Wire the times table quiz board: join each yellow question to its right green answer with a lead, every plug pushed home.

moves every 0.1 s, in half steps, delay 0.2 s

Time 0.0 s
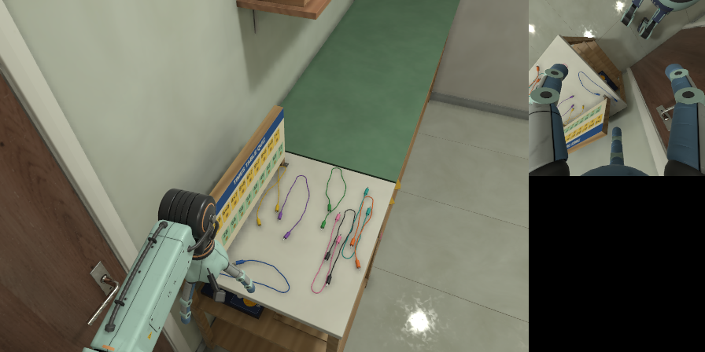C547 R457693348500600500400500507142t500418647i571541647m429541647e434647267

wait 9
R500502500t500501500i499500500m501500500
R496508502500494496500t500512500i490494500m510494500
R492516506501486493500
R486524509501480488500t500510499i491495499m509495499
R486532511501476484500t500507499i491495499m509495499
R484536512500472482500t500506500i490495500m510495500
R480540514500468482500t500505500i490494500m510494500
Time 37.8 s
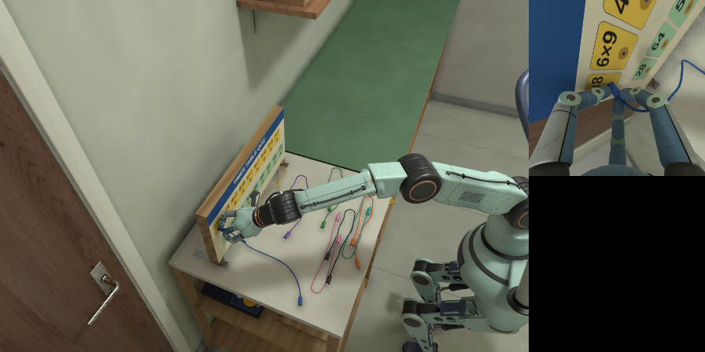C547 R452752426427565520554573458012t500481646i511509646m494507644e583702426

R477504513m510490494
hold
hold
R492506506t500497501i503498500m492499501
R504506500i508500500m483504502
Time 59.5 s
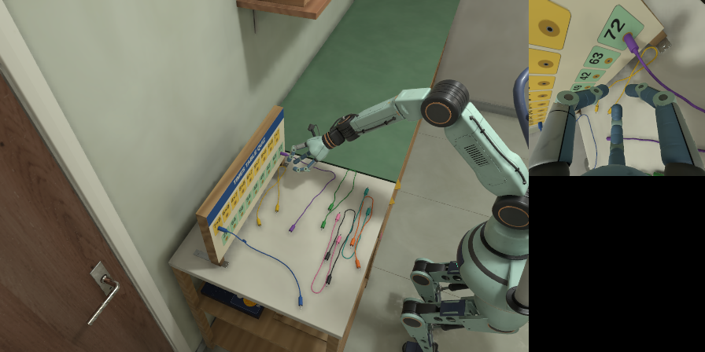C547 R508772513423564497564576489029t500478647i520511647m481511646e610678473

R482512467507464501500
R482514467507464501500
R480516468507466501500
R480526472505472502500
R482536477505478502500
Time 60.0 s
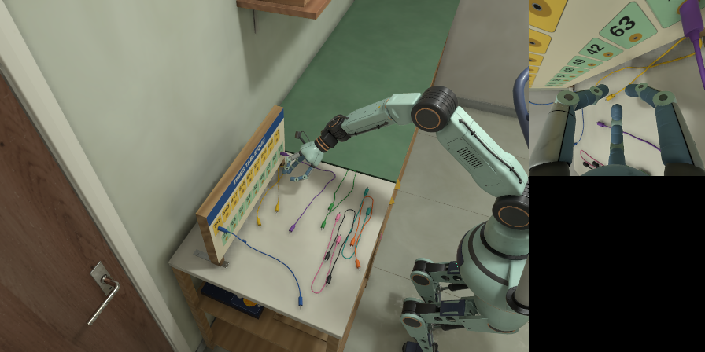C547 R503776503427564476562577516029t500478647i520511647m481511646e605685476

R484536485503488501500
R489530492
R495518498
hold
hold
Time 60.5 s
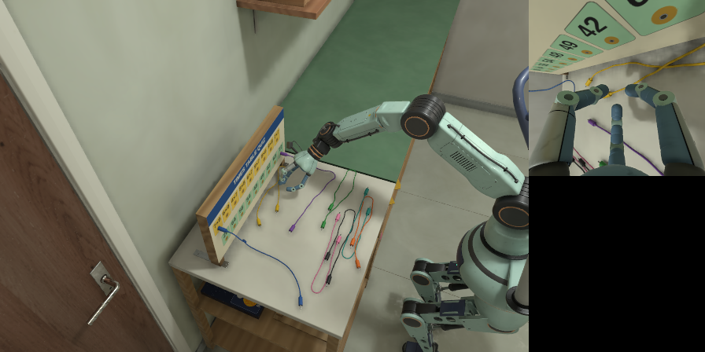C547 R499784499430564468559576527029t500478647i520511647m481511646e600693478

hold
R492504493
R484510485500498500500
R474518479
R469520477
R474526479500498500500
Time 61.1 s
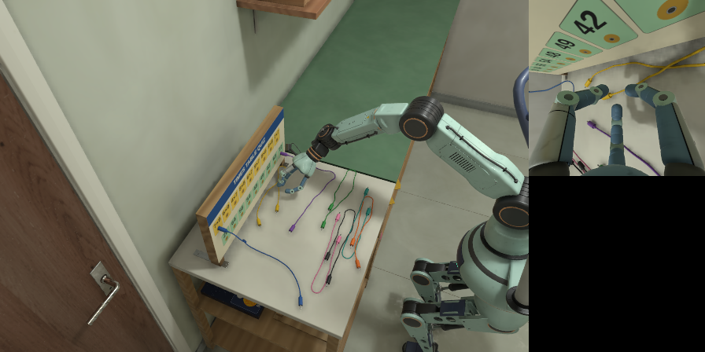C547 R497786497431564468558577527029t500478647i520511647m481511646e599695478

R482528486
R492526493
R496520497
R499512498
R502508499
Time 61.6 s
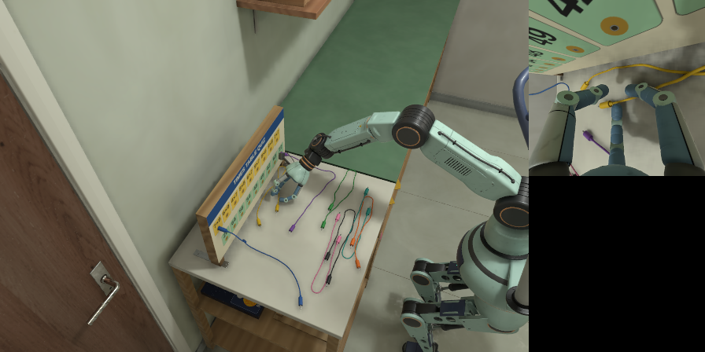C547 R491792493431564467558576528029t500478647i520511647m481511646e594701477

R505504496
R510504493500498500500i499501500
R518502487i499502500
R523502484500498500500i498503500m499502501
R527502482500496500500
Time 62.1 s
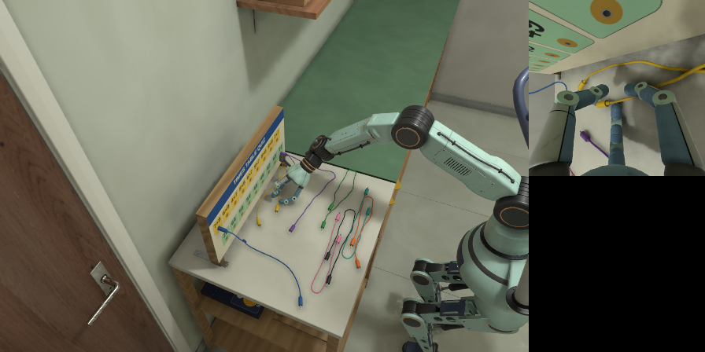C547 R492794492431564467558577528028t500478647i520509647m482510646e594702477

R527502482
R529502482499496498500i499503500
R528502480499496498500m498503502
R528502480500496500500
R530502479500496500500i499504500
